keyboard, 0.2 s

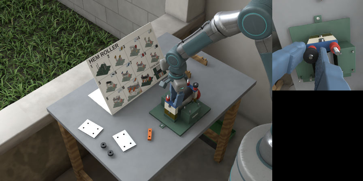R 138 1038 957, 0 100 0, -31 0 95, 23. Base. Camera 1189, -2 72 70, 100 3 0

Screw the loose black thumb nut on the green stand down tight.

> d6 e25 x23
